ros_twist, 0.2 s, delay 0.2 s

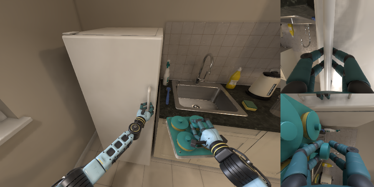R 498 -278 691, 98 9 -19, 19 5 98, 11, tips 19 -16 131, 19 11 130, -19 11 129, -19 -19 131. L 694 -63 631, 91 -42 0, 42 91 0, 0, tips 19 8 131, 19 -5 131, -19 -3 131, -19 11 130. Base. Head 0 34. Camera 145 -4 1112, 82 0 -57, 0 -100 0

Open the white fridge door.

right_twist: {linear: {x: 0.000, y: 0.000, z: 0.000}, angular: {x: 0.00, y: 0.00, z: 0.00}}
right_gripper: {position: 0.000}
right_thumb: {thumb_x: 0.000, thumb_y: 0.000, thumb_z: 0.000}
right_index: {index_x: 0.000, index_y: 0.000, index_z: 0.000}
right_middle: {middle_x: 0.000, middle_y: 0.000, middle_z: 0.000}
right_ring: {ring_x: 0.000, ring_y: 0.000, ring_z: 0.000}
left_twist: {linear: {x: 0.000, y: 0.000, z: 0.000}, angular: {x: 0.00, y: 0.00, z: 0.00}}
left_gripper: {position: 0.000}
left_thumb: {thumb_x: 0.000, thumb_y: -0.009, thumb_z: -0.008}
left_index: {index_x: 0.000, index_y: 0.011, index_z: -0.016}
left_middle: {middle_x: 0.000, middle_y: 0.011, middle_z: -0.016}
left_ring: {ring_x: 0.000, ring_y: -0.014, ring_z: -0.014}
cmd_vel: {linear: {x: 0.000, y: 0.000}, angular: {z: 0.00}}
head: {pan: 0.00, tilt: 0.00}
